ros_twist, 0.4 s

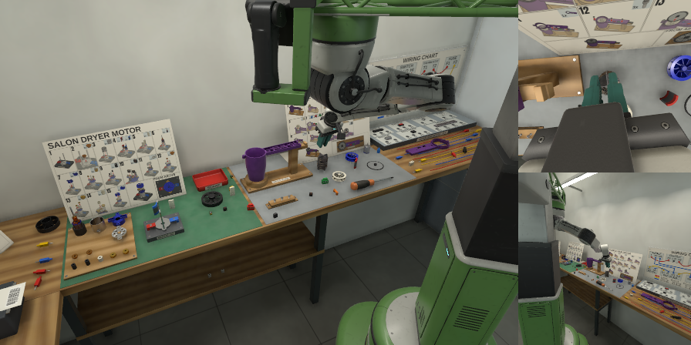R 391 -490 121, 26 -26 -93, -72 -69 0, 14. Base. Camera 290 762 793, 24 -80 -55, -96 -27 -3

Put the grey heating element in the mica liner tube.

twist: {linear: {x: -0.001, y: 0.000, z: -0.022}, angular: {x: -0.01, y: -0.01, z: -0.02}}
gripper: {position: 0.014}
cmd_vel: {linear: {x: 0.000, y: 0.000}, angular: {z: 0.000}}
